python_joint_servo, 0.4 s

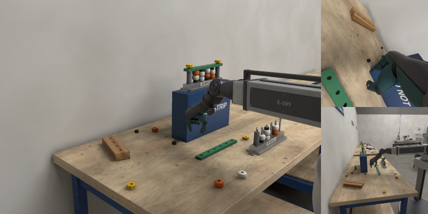R joints 37 86 42 10 -47 -44, 575 -363 88, -2 -31 -95, 100 -5 0, 16, tips 15 22 122, 15 70 123, 6 36 86, -9 32 78, -18 32 70. Torso joints 670. Base. Camera 209 807 526, 39 -88 -27, -91 -41 0
arm.servo_j([0.637, 1.501, 0.042, 0.176, -0.814, -0.774])
arm.gripper.move(0.016)
arm.move_thumb(0.015, 0.022, 0.122)
arm.move_index(0.015, 0.070, 0.123)
arm.move_middle(0.006, 0.036, 0.086)
arm.move_ring(-0.009, 0.032, 0.078)
arm.move_little(-0.018, 0.032, 0.070)
torso.move(0.670)
base.move(0.000, 0.000, 0.000)

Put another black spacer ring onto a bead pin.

arm.servo_j([0.538, 1.454, 0.107, 0.042, -0.703, -0.689])
arm.gripper.move(0.014)
arm.move_thumb(0.015, 0.024, 0.122)
arm.move_index(0.015, 0.071, 0.123)
arm.move_middle(0.006, 0.036, 0.087)
arm.move_ring(-0.009, 0.031, 0.078)
arm.move_little(-0.018, 0.032, 0.071)
